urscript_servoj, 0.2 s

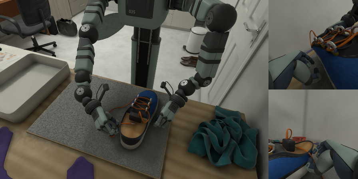R joints 65 -1 88 23 -2 -33 -61, 662 94 66, -5 82 -57, 88 31 36, 8, tips 14 25 90, 15 54 92, 5 37 62, -8 34 56. L joints 100 26 -2 92 -53 32 -40, 576 215 36, 37 -44 -82, -90 4 -42, 7, tips 15 -25 91, 15 -54 92, 5 -36 62, -8 -34 55. Torso joints 741. Base. Camera 939 224 582, -68 -19 -71, -30 95 3
servoj([1.1258, -0.0111, 1.5330, 0.4095, -0.0347, -0.5758, -1.0564]) # right
rq_move(231) # right
set_thumb([0.014, 0.025, 0.090]) # right
set_index([0.015, 0.054, 0.092]) # right
set_middle([0.005, 0.037, 0.062]) # right
set_ring([-0.008, 0.034, 0.056]) # right
servoj([1.7515, 0.4519, -0.0283, 1.6068, -0.9304, 0.5630, -0.6936]) # left
rq_move(232) # left
set_thumb([0.015, -0.025, 0.091]) # left
set_index([0.015, -0.054, 0.092]) # left
set_middle([0.005, -0.036, 0.062]) # left
set_ring([-0.008, -0.034, 0.055]) # left
set_torso([0.741])
set_base([0.000, 0.000, 0.0000])

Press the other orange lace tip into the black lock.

servoj([1.1262, -0.0105, 1.5328, 0.4103, -0.0349, -0.5753, -1.0566]) # right
rq_move(232) # right
set_index([0.014, 0.053, 0.092]) # right
set_middle([0.005, 0.037, 0.063]) # right
set_ring([-0.008, 0.034, 0.055]) # right
rq_move(233) # left
set_base([0.000, 0.000, -0.0002])
